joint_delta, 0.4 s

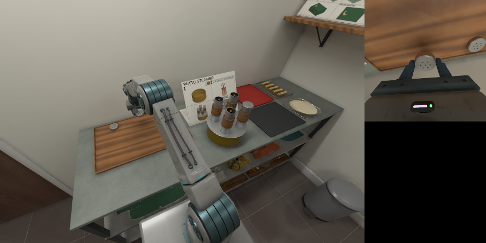R joints -8 52 2 67 -9 46 22, 760 97 931, 27 -4 -96, 13 99 0, 56. Torso joints 529. Base. Head -23 44. Camera -1 118 1544, 66 -28 -70, -39 -92 0

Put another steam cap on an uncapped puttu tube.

R593392516633515473415490 B500500500
